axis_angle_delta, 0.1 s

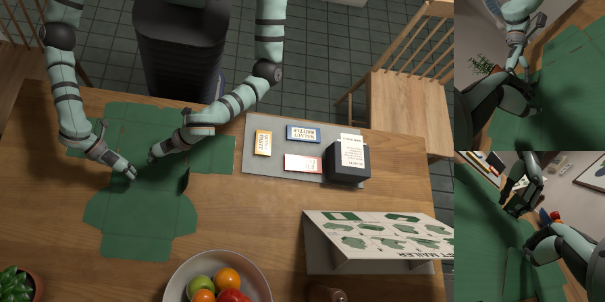R 609 -71 30, 16 31 -94, 45 82 34, 0, tips 14 39 99, 17 47 103, 3 52 103. L 551 8 54, 8 -12 -99, -52 84 -14, 20, tips 15 -21 106, 18 -54 105, 3 -54 105. Base. Camera 848 133 977, -35 8 -93, -11 99 12

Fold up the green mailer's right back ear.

right position: -2.8 -0.1 0.5; rotation: -0.99 0.13 -0.01 1.4; gripper: 0.4; thumb: -0.1 -0.9 0.3; index: 0.1 0.3 0.1; middle: 0.0 0.1 0.1
left position: -1.8 3.2 1.7; rotation: -0.87 -0.50 0.00 8.3; gripper: 1.7; thumb: -0.1 -0.3 -0.1; index: 0.0 0.0 0.0; middle: 0.0 0.0 0.0
base: 0.0 0.0 0.0
